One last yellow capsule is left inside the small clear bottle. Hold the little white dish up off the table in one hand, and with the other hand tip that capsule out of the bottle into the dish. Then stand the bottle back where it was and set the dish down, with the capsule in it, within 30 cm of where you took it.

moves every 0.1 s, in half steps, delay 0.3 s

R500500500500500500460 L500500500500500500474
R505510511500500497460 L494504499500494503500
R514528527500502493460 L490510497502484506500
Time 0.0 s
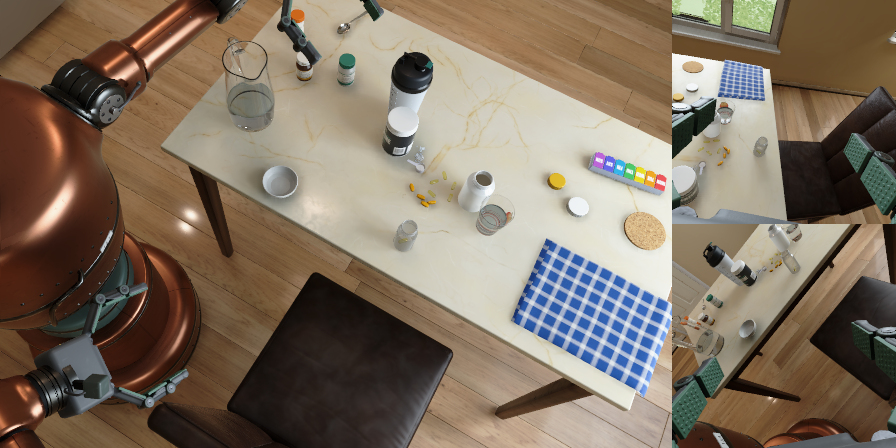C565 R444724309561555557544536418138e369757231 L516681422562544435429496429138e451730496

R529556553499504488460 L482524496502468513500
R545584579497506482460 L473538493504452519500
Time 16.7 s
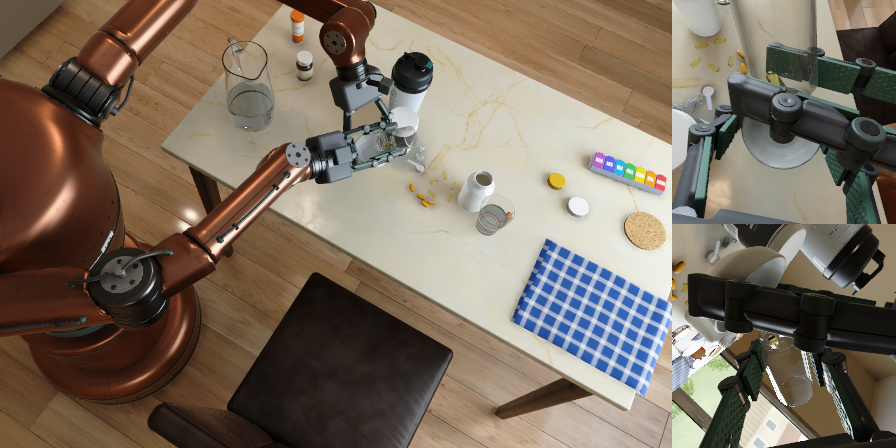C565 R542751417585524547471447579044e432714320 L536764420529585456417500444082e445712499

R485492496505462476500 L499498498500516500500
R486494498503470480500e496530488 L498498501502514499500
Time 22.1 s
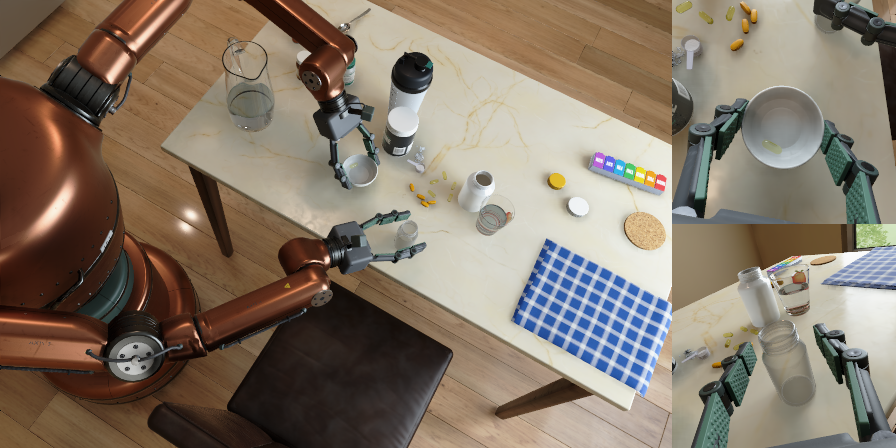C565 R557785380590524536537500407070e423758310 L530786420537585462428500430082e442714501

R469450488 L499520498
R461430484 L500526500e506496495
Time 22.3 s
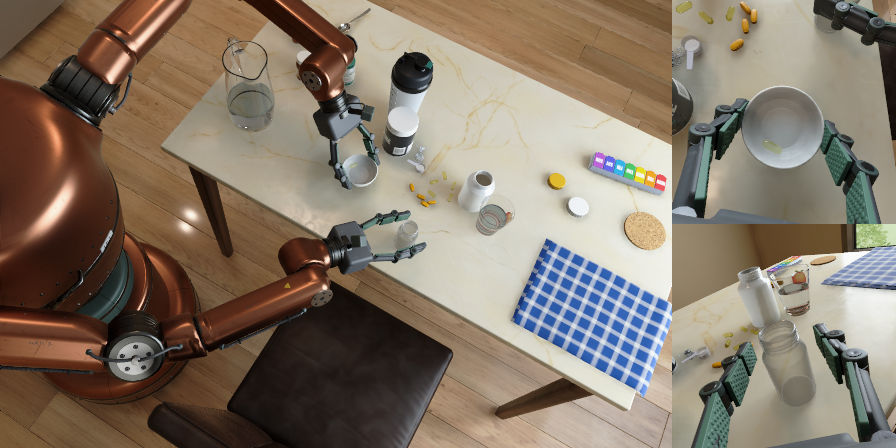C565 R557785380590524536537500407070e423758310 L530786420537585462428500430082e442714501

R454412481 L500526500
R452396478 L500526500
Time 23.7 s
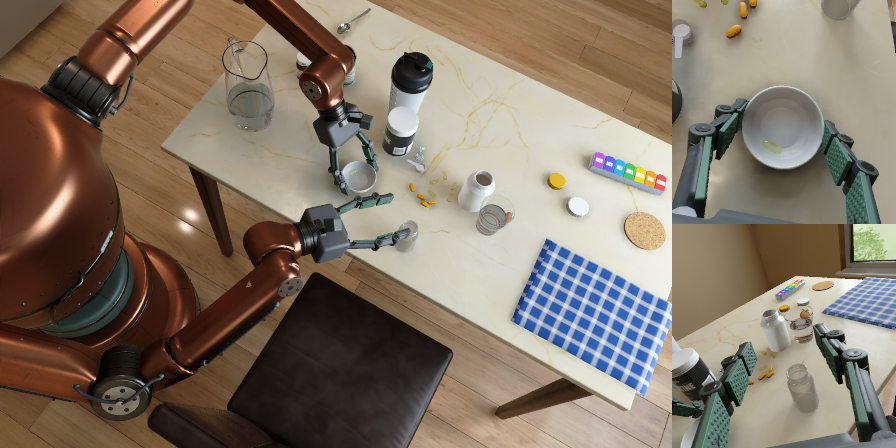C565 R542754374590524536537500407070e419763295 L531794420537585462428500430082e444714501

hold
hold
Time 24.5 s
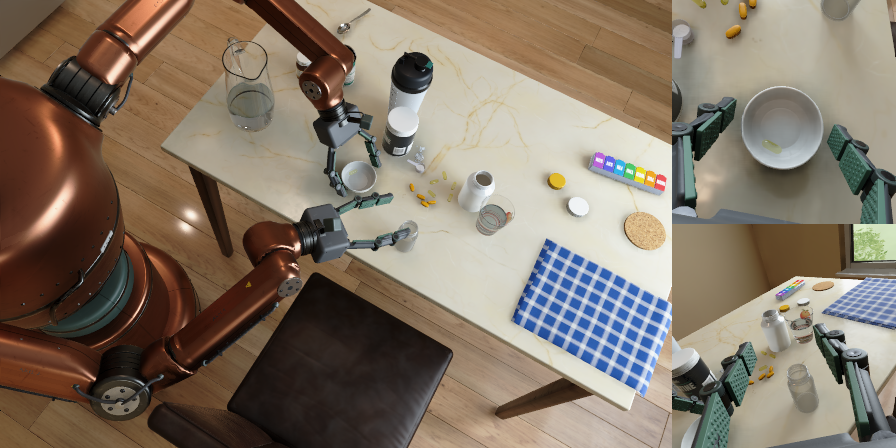C565 R542754374590524536537500407070e419763295 L531794420537585462428500430106e444714500

L475408523
L468390531
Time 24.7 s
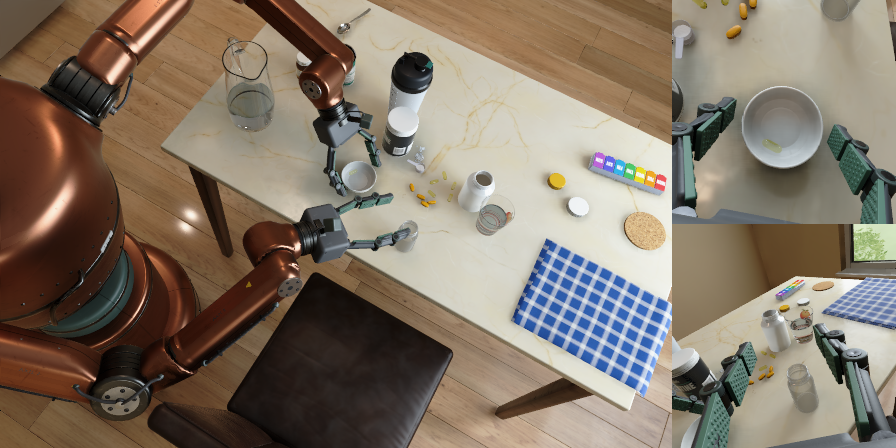C565 R542754374590524536537500407070e419763295 L530793420537585462428500430106e444714501

L464386536
L468400534
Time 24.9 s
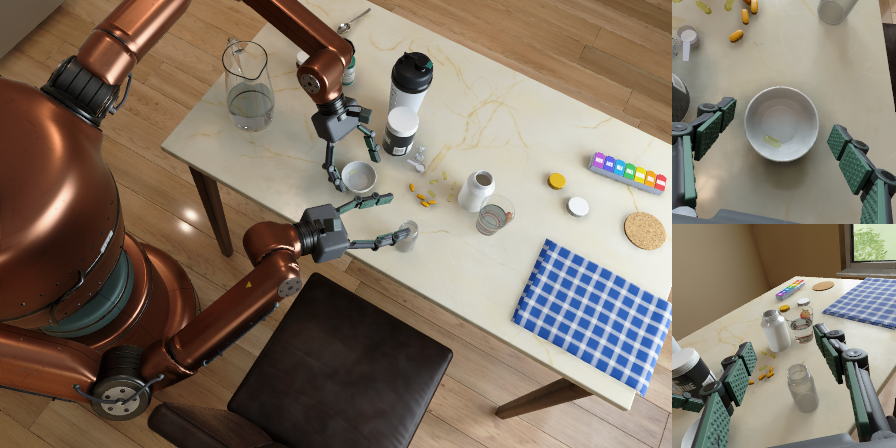C565 R542754374590524536537500407070e419763295 L529788421537585462428500430106e442714502

L473422527
L483452517
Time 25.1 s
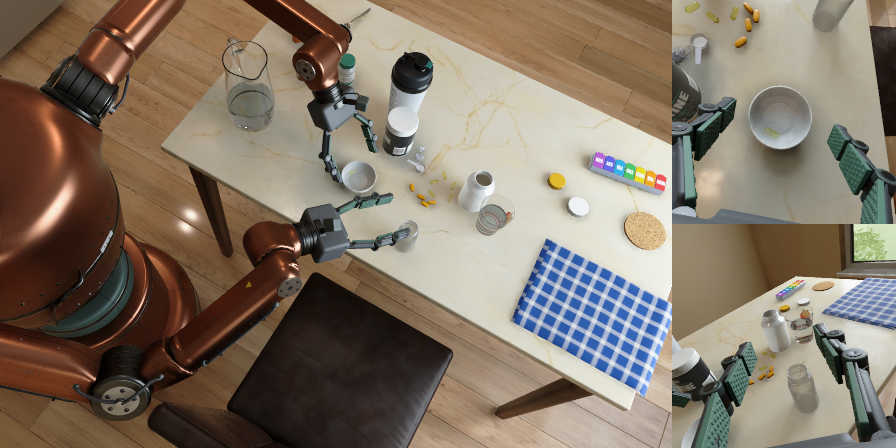C565 R542754374590524536537500407070e419763294 L527780423537585462428500430106e438716504

hold
L495490504
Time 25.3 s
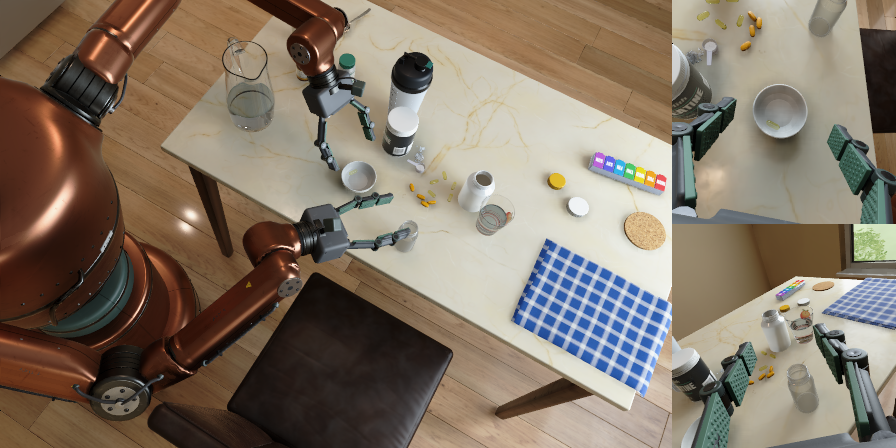C565 R542754374590524536537500407070e419763294 L524772426537585462428500430106e433718506

hold
hold
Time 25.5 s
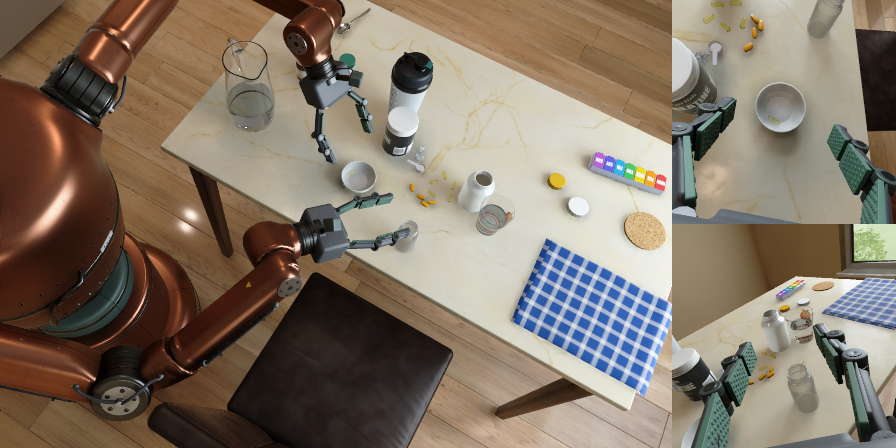C565 R542754374590524536537500407070e419763294 L523768428537585462428500430106e431719507

hold
hold
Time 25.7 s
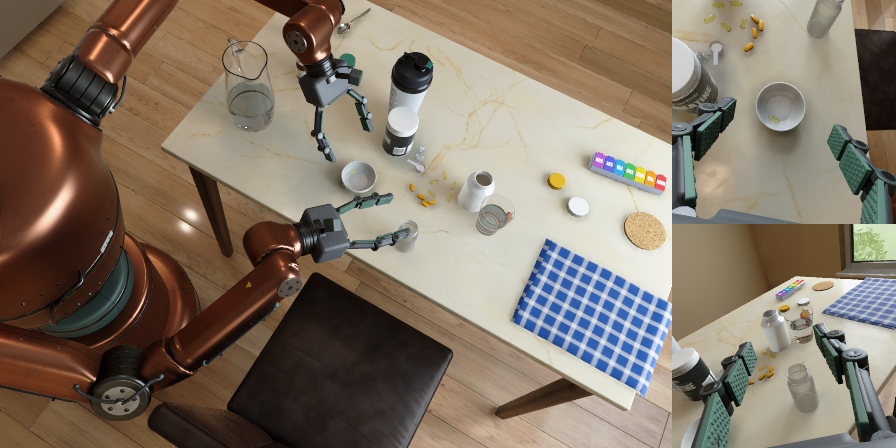C565 R542754374590524536537500407070e419763294 L523768428537585462428500430106e431719507

hold
hold
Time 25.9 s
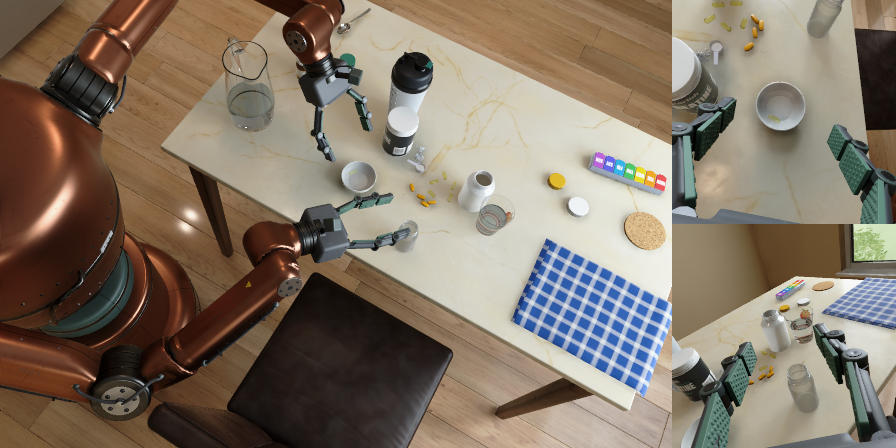C565 R542754374590524536537500407070e419763295 L523768428537585462428500430106e431719507

hold
hold
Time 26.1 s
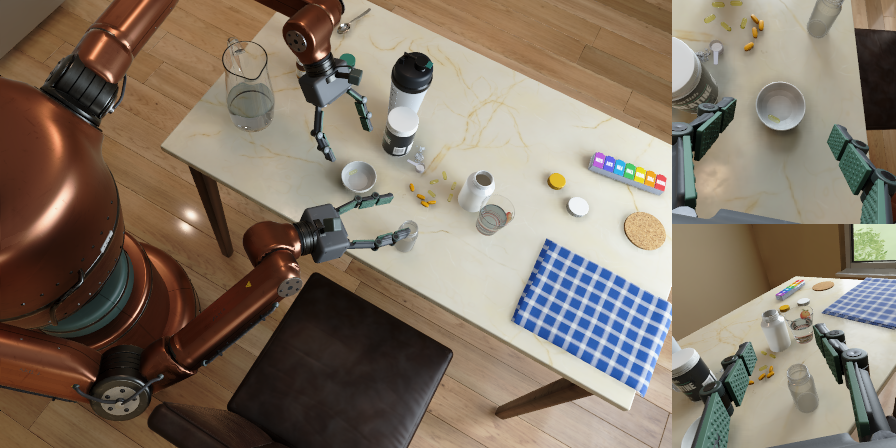C565 R542754374590524536537500407070e419763295 L523768428537585462428500430106e431719507

hold
hold
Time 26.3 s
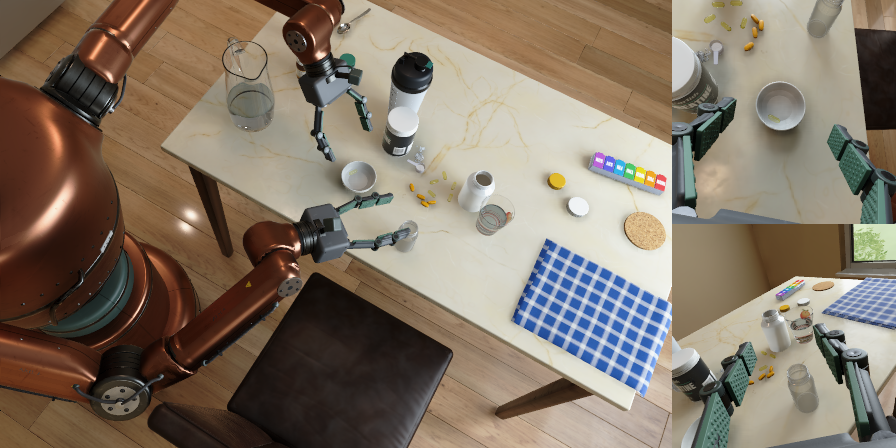C565 R542754374590524536537500407070e419763295 L523768428537585462428500430106e431719507

done
